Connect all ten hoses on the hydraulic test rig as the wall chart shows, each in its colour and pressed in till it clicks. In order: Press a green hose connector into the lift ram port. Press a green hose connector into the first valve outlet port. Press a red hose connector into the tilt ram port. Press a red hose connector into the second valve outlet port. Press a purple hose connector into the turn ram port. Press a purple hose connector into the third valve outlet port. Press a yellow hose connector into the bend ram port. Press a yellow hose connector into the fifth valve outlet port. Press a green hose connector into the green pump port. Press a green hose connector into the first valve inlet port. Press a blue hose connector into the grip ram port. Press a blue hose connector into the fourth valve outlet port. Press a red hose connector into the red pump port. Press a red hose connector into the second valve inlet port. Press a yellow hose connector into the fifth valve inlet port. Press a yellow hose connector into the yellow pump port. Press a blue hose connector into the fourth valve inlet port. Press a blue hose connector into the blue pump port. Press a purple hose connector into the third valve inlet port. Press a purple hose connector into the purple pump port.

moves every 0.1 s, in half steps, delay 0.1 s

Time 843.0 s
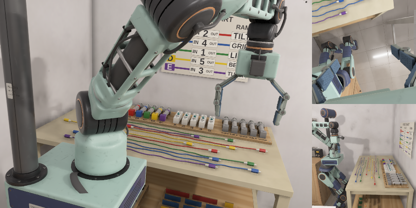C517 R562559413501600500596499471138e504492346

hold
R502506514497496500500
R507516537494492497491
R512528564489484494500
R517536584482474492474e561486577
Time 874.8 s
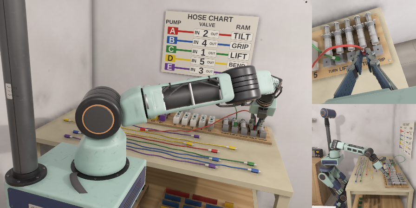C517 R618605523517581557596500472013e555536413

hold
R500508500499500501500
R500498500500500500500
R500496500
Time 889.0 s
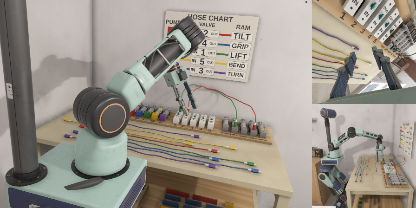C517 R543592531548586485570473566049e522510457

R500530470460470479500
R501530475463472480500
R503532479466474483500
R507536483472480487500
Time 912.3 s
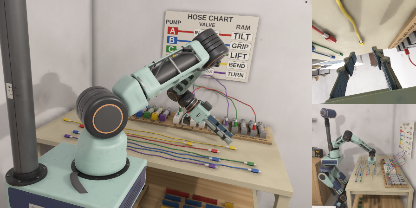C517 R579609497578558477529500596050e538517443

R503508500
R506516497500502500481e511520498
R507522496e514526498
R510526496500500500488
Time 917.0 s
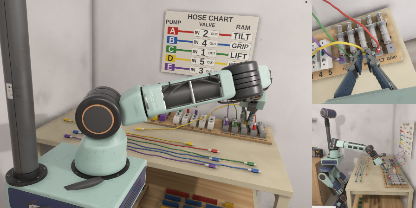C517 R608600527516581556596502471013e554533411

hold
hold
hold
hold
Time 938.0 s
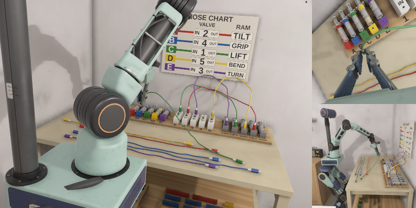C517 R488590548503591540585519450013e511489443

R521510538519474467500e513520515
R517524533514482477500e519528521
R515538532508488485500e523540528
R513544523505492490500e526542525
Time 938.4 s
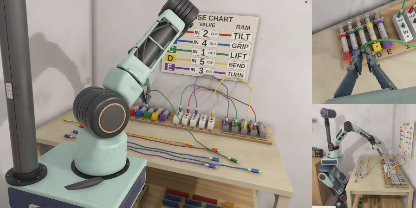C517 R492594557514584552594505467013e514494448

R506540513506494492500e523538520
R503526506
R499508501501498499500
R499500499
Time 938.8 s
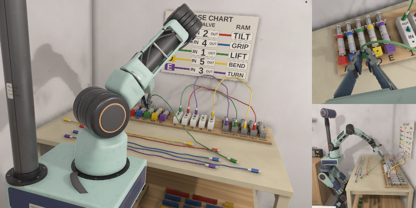C517 R494600560516582556596501471013e518502452

hold
hold
hold
hold
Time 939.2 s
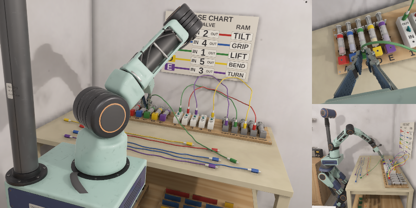C517 R493600560516582556596501471013e518502452

hold
hold
hold
hold
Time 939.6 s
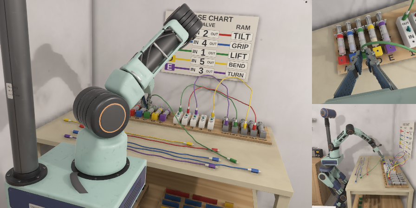C517 R493600560516582556596501471013e518502452

hold
R500506500500500497500e504508504
R500512500502500496500e508514506
R500514500e511516506
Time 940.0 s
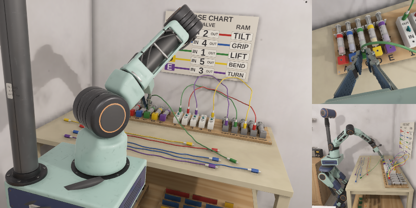C517 R493601560517581556596500471013e519502453

R499512499e512518505
R500512497
R500512500
R499516499
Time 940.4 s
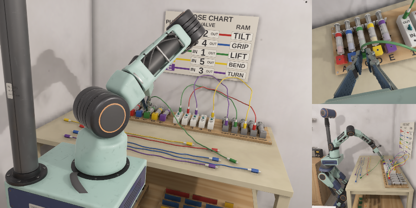C517 R493603560517581557596500471013e521505453

R500520497
R500526497
R501528499
hold
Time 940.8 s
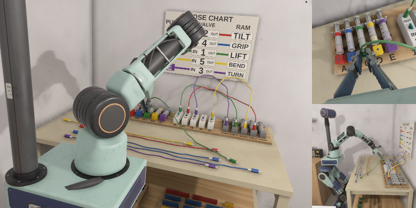C517 R493605560518580558596500471013e521506454

R500520497
hold
hold
hold
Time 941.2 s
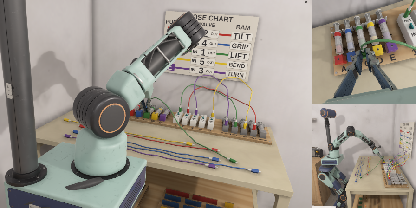C517 R493605560518580558596500471013e522507454

R499508499497500500500
R500500500500500500500
R500498500
hold
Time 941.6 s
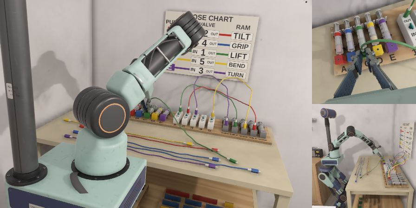C517 R493605560518579558596500471013e521506454

hold
hold
R500498500500500500515
hold
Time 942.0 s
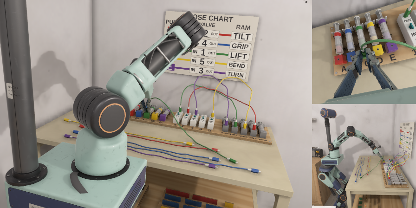C517 R493605560518580558596500471013e522506454

R500500500
hold
hold
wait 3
R495480486496498498500
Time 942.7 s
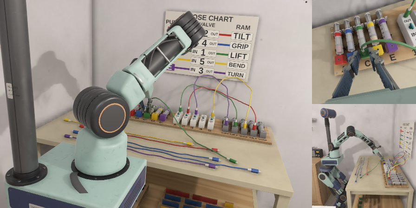C517 R493605560518580558596500471028e521506454

R493454471489494497500
R500432452480490496500
R513424434471486494505
R531422421464482492500
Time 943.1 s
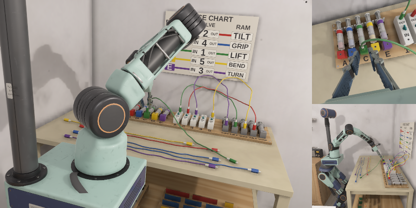C517 R493597554517583552597495475028e520500448

R545430416458478492507
R561446413454476490500
R573462410454478490503
R582480412455478489500
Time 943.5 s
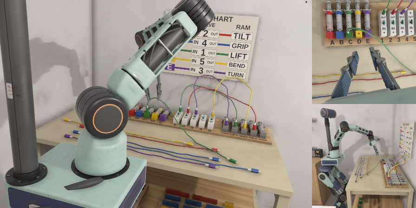C517 R503581536518594529598484494035e523494437

R591492413455478489503
R595500414455478489500
R594500416457478491503
R595500414455480489500
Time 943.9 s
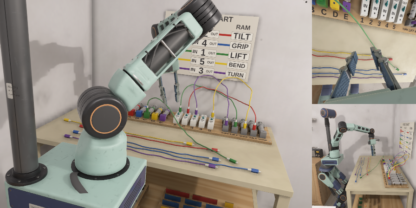C517 R522579518523597502596477517041e527495432

R595500414457480488503
R595502414457478488500
R594502416455478489503
R593514419454478488500
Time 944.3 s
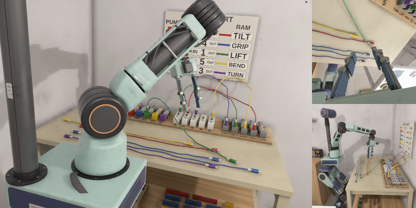C517 R543579500532592476590478539047e529496430

R591532421454478488500
R579558429454476488500
R567578440457476488500
R552580453460480488500
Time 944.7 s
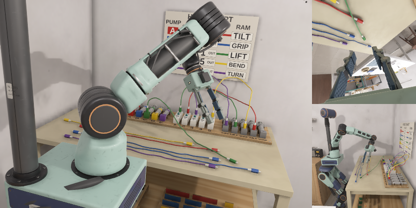C517 R562585483545577454580488559051e533502432

R542572463464482490500
R531564472475486493500
R522554480
R515546487496496498500
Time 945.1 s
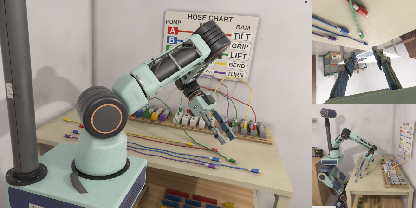C517 R572601474557560443571499570051e537513439

R512540489496496498500
R506524495
hold
hold
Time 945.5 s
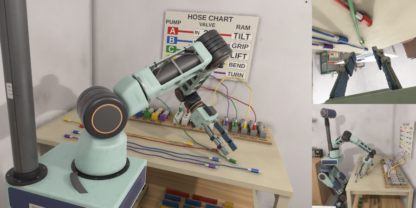C517 R574610472559558443569501572051e540518440

R500500500500500500500
R500502500500500500491
R501508499
R504516496500500500480
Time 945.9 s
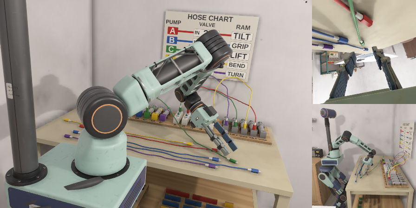C517 R574610472559558443569500572049e540518440

R507524493499498499500
R509528492499498499489
R506524495
R504518496
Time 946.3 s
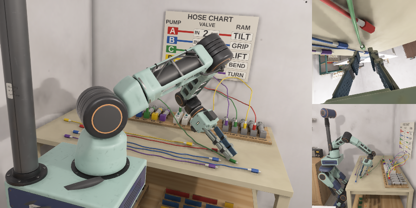C517 R576614471560557443569500573025e541521441

R501516499501498499500
R500514500
R500508500
R500508500
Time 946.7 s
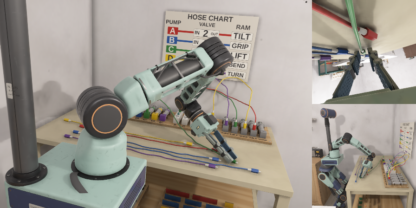C517 R576617470561556444568499573024e541523441

R500508500500500503500
R500508500500500503490
R500508500500500503490
R499508499500500503477
hold
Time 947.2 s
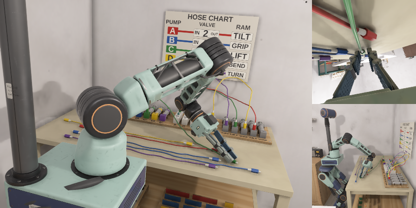C517 R577617471561556444568499573017e541523441

hold
hold
hold
R497506497
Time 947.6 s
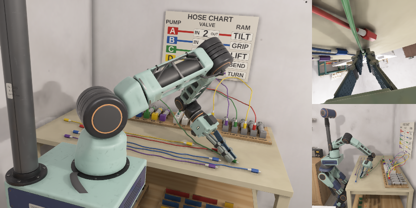C517 R576618471561556444568499573011e541523441

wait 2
R493482501506504503500
R488452508512508505500
R486422526521514505500
R479408543528520507500
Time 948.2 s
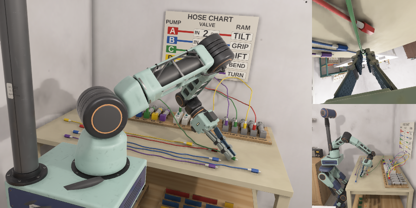C517 R575613471558560445570497572011e541519438

R477400558536524510500
R475400565542526511500
R474402569542528511500
R474404569540526512500
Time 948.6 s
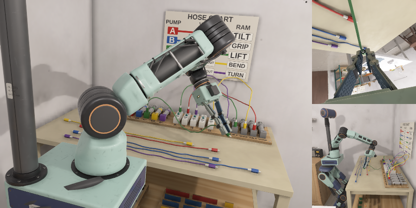C517 R570591483545577455581486556011e537507432

R475404571542526511500
R475404571542528511500
R472410571543528512500
R469414576546528512500
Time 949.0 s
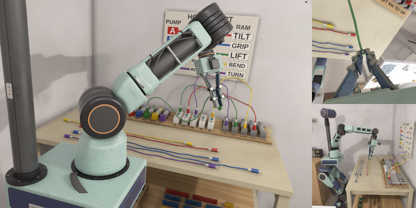C517 R564570498529592474592480532011e534501429

R466426576545528511500
R462434580545528511500
R453446588545526511500
R445458598543526512500
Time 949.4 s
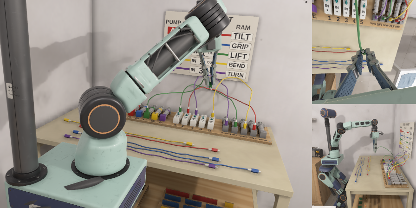C517 R556553515518598501598482505011e531497428

R438480602543526512500
R437504600545526511500
R442532588543524509500
R448558571538520506500
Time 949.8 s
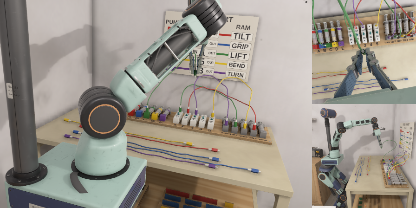C517 R543548537512595530598493481011e529496429

R459588550530512503500
R472608528520502498500
R482622513516498497500
R486622505513498496500
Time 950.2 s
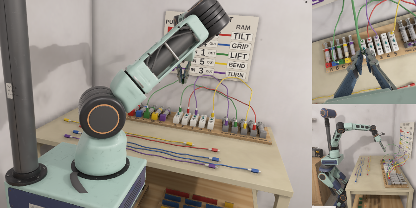C517 R534565549514586548596501471011e531496427

R490606501510500496500
R493588498507500496500
R494574497504498499500
R497562497
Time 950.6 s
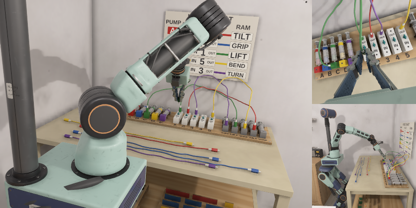C517 R531587550516582556596501471011e532499429

R499552499
R499544499
R501526499
hold
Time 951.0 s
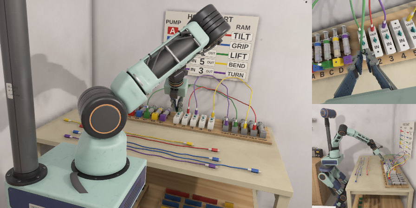C517 R530599550515581556596502472011e533502433

hold
hold
R499506499
R497512497
R499510499
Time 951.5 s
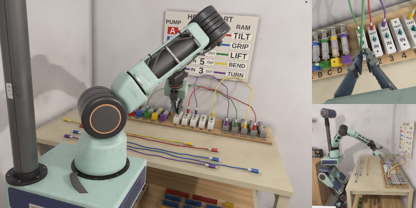C517 R531601549515581556596502472011e534503433

hold
hold
R500504500
R500510500
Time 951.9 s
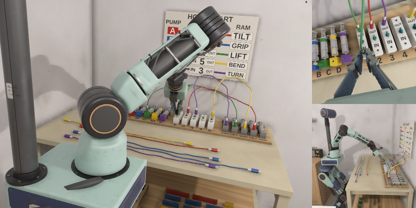C517 R530602549515581556596502472011e534503433

R499514499e495498507
R500514497
R499516496
R499520496
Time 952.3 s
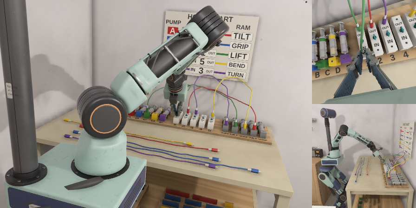C517 R530604549515581557596502472011e533503434

R499524496
R499528496
hold
hold
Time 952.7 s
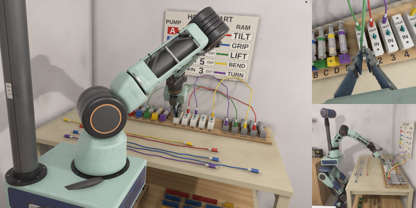C517 R530605549516580558596502472011e533504435

R499508499497500500500
R499500499500500500500
R499498499
R500496500
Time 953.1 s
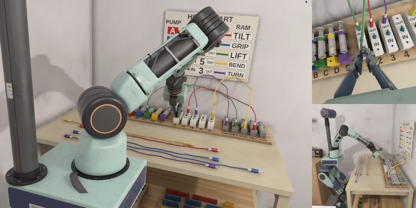C517 R530605549516580558596501472011e533503434

hold
hold
R499498499500500500517
hold
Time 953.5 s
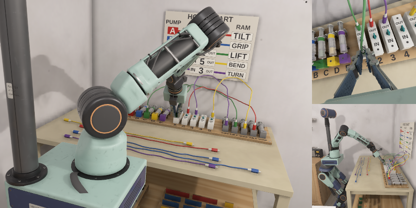C517 R530605549516580558596502472011e533503434

hold
hold
hold
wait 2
R496480487494496497500
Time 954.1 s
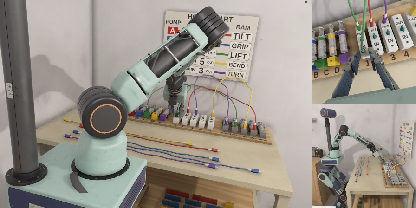C517 R530605549515580558596502472028e533503434

R494458473489490494500
R500442449481484490500
R507446430471478486504
R517458417466472483500
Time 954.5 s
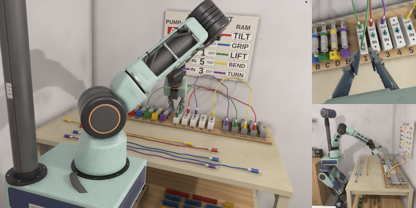C517 R530597543516584552598495479028e532498429

R529474409461470481507
R542486406459470481500
R549490405457468479510
R554496408459468478500
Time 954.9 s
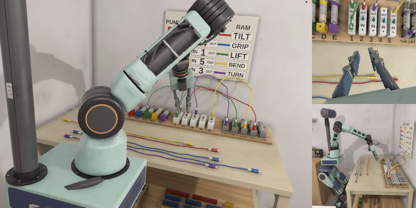C517 R536590524520593532597478504028e531494420

R560500411459470478510
R561500413459470478500
R566500411459470478503
R566500411460470479500
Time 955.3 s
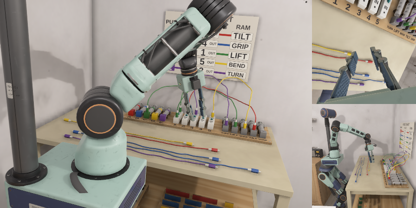C517 R549590504531595510588468535041e530492415

R563500411459470478503
R563498411459470478500
R564498413459468478503
R561504415459470478500
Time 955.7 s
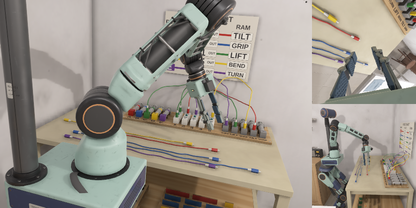C517 R563590485546588491571469563047e528489412

R560512417459470478500
R556526422459470478500
R556538422459470478500
R546544440464472481500
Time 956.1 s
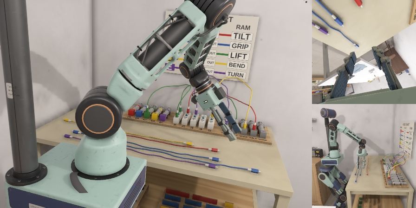C517 R576592467563574479550482585050e528489411

R535542452470476481500
R527544467481484488500e541546501
R522546477489490494500e552558486
R519544485492494497500e547556487
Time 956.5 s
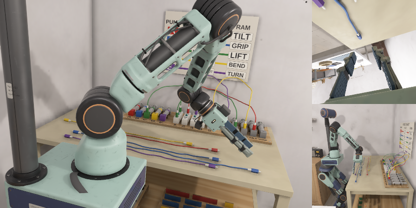C517 R585602457576560476532497595050e535496412

R513538494494496497500e534546499
R507524499
hold
hold
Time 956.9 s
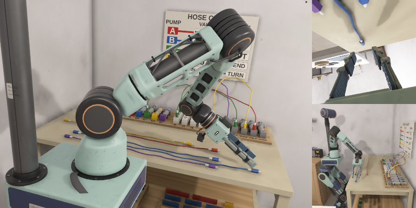C517 R588610455578558476529500596050e542505411

hold
R503506497500500500492
R506514497499498499479
R509522498e519528494
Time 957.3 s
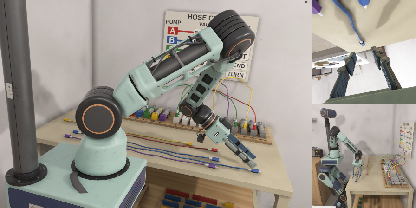C517 R589611454578558476529500596043e542506411

R509526498500498500487e526540484
R507522496e519532488
R503516500
R500514500
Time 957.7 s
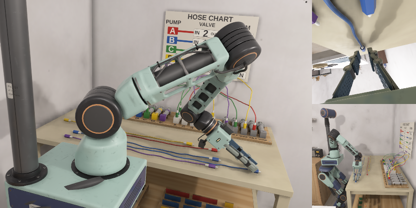C517 R590615454579557477528500596025e546512409

R501514499
R501510499
R500504500
R500504500500500500500
